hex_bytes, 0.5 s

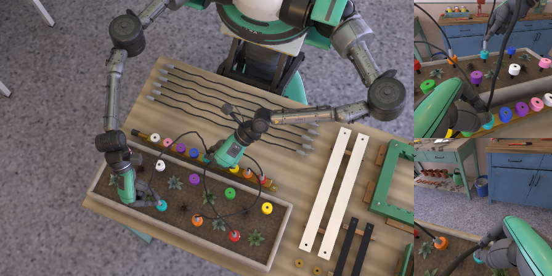R -235 1249 301, 61 78 -8, -38 21 -90, 0, tips 16 41 125, 18 55 127, 7 45 63, -11 43 56, -22 41 51. L -86 1322 457, -54 81 23, 39 0 92, 0, tips 16 -39 125, 17 -54 126, 6 -44 69, -10 -42 60, -22 -40 55. Base. Camera 1413, -6 93 36, 100 7 0

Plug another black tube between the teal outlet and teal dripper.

800800800800800800FFD7F77898407F087784080080080080080080080880080D800800800800800800FFF800800800800800800800800800800800800800800800800800800
